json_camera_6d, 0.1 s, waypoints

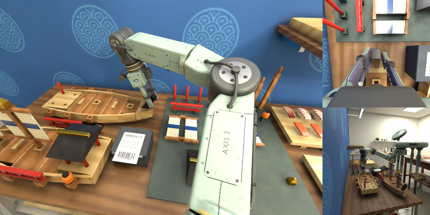R -42 -31 640, 33 75 57, -17 64 -75, 29. Base. Head 29 40. Camera 499, 0 -76 -65
{"arm": {"position": [-0.042, -0.031, 0.640], "rotation": [0.930, -0.152, -0.335, -0.166, 0.641, -0.750], "gripper": 0.029}, "base": [0.000, 0.000, 0.000], "head": [0.501, 0.701]}

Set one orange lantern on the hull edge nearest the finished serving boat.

{"arm": {"position": [-0.048, -0.044, 0.631], "rotation": [0.929, -0.156, -0.336, -0.164, 0.640, -0.751], "gripper": 0.029}, "base": [0.000, 0.000, 0.000], "head": [0.514, 0.690]}
